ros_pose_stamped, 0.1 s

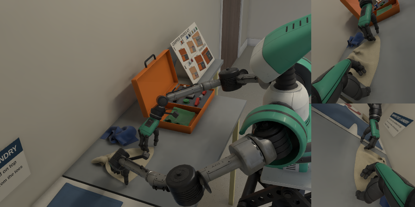R 593 -30 823, 0 2 -100, 34 94 1, 42, tips 15 18 125, 24 75 125, 6 75 125, -10 40 66, -21 39 59. L 602 197 823, 0 -3 -100, -60 80 -2, 42, tips 15 -18 124, 24 -75 126, 6 -75 125, -10 -40 66, -21 -39 60. Base. Camera -39 1122 1838, 39 -76 -51, -90 -42 -6
right_pose: {position: {x: 0.5929, y: -0.0305, z: 0.8227}, orientation: {x: -0.172, y: -0.985, z: -0.008, w: 0.002}}
right_gripper: {position: 0.0419}
right_thumb: {thumb_x: 0.0148, thumb_y: 0.0183, thumb_z: 0.1246}
right_index: {index_x: 0.0235, index_y: 0.0753, index_z: 0.1253}
right_middle: {middle_x: 0.0059, middle_y: 0.0753, middle_z: 0.1254}
right_ring: {ring_x: -0.0099, ring_y: 0.0400, ring_z: 0.0662}
right_little: {little_x: -0.0211, little_y: 0.0390, little_z: 0.0595}
left_pose: {position: {x: 0.6022, y: 0.1969, z: 0.8229}, orientation: {x: 0.318, y: -0.948, z: 0.013, w: 0.004}}
left_gripper: {position: 0.0417}
left_thumb: {thumb_x: 0.0150, thumb_y: -0.0184, thumb_z: 0.1243}
left_index: {index_x: 0.0240, index_y: -0.0751, index_z: 0.1256}
left_middle: {middle_x: 0.0062, middle_y: -0.0750, middle_z: 0.1252}
left_ring: {ring_x: -0.0100, ring_y: -0.0401, ring_z: 0.0660}
left_little: {little_x: -0.0211, little_y: -0.0390, little_z: 0.0596}
base: {forward: 0.0000, left: 0.0000, turn_left: 0.000}

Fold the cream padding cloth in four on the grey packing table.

right_pose: {position: {x: 0.5937, y: -0.0304, z: 0.8207}, orientation: {x: -0.173, y: -0.985, z: -0.007, w: 0.002}}
right_gripper: {position: 0.0418}
right_thumb: {thumb_x: 0.0148, thumb_y: 0.0182, thumb_z: 0.1246}
right_index: {index_x: 0.0235, index_y: 0.0751, index_z: 0.1253}
right_middle: {middle_x: 0.0060, middle_y: 0.0757, middle_z: 0.1254}
right_ring: {ring_x: -0.0100, ring_y: 0.0399, ring_z: 0.0661}
right_little: {little_x: -0.0208, little_y: 0.0390, little_z: 0.0595}
left_pose: {position: {x: 0.6036, y: 0.1955, z: 0.8209}, orientation: {x: 0.318, y: -0.948, z: 0.013, w: 0.004}}
left_gripper: {position: 0.0421}
left_thumb: {thumb_x: 0.0151, thumb_y: -0.0182, thumb_z: 0.1243}
left_index: {index_x: 0.0240, index_y: -0.0756, index_z: 0.1256}
left_middle: {middle_x: 0.0062, middle_y: -0.0748, middle_z: 0.1252}
left_ring: {ring_x: -0.0100, ring_y: -0.0401, ring_z: 0.0659}
left_little: {little_x: -0.0209, little_y: -0.0389, little_z: 0.0597}
base: {forward: 0.0001, left: 0.0002, turn_left: 0.000}
